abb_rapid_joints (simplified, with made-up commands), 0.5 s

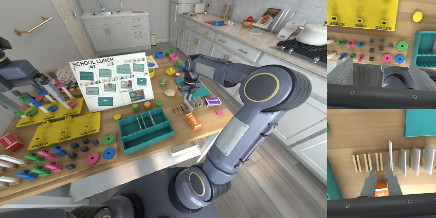R joints 0 15 -4 88 -19 76 -1, 454 -306 89, 0 1 -100, 4 -100 -1, 20. L joints -18 9 -5 61 -20 112 5, 401 273 297, 0 0 -100, 0 -100 0, 110. Torso joints 392. Base. Head -19 49. Camera 46 -25 543, 62 -21 -75, -32 -95 0
T_ROB_R: MoveAbsJ [-0.5,15.4,-4.5,88.2,-19.0,75.8,-1.4], v10, fine, tool0;
T_ROB_R: g_MoveTo 19.8;
T_ROB_L: MoveAbsJ [-17.9,9.4,-5.4,61.4,-20.2,112.4,5.3], v10, fine, tool0;
T_ROB_L: g_MoveTo 110.0;
Set_torso [392.1];
Set_base [0.0,0.0,0.0];
Set_head [-18.5,48.7];

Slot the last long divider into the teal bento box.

T_ROB_R: MoveAbsJ [1.9,16.1,-5.4,85.9,-18.7,76.2,-5.1], v50, fine, tool0;
Set_base [0.1,-0.1,0.0];
